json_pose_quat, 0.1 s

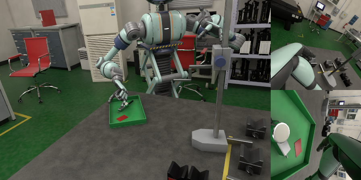R 414 -465 86, 48 -65 -59, 80 60 -1, 54, tips 16 -1 124, 15 94 125, 6 43 74, -10 40 66. L 496 74 386, 50 -70 -51, -76 -64 14, 96, tips 15 12 123, 21 -106 124, 4 -106 125, -13 -107 122. Camera 1409 -605 617, -88 23 -42, 29 95 -9
{"right": {"position": [0.414, -0.465, 0.086], "rotation": [0.403, 0.396, 0.798, -0.207], "gripper": 0.054, "thumb": [0.016, -0.001, 0.124], "index": [0.015, 0.094, 0.125], "middle": [0.006, 0.043, 0.074], "ring": [-0.010, 0.040, 0.066]}, "left": {"position": [0.496, 0.074, 0.386], "rotation": [0.263, 0.801, -0.335, 0.421], "gripper": 0.096, "thumb": [0.015, 0.012, 0.123], "index": [0.021, -0.106, 0.124], "middle": [0.004, -0.106, 0.125], "ring": [-0.013, -0.107, 0.122]}}

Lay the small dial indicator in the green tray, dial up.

{"right": {"position": [0.445, -0.491, 0.108], "rotation": [0.404, 0.396, 0.798, -0.207], "gripper": 0.055, "thumb": [0.015, -0.001, 0.124], "index": [0.015, 0.094, 0.126], "middle": [0.006, 0.043, 0.073], "ring": [-0.010, 0.040, 0.065]}}
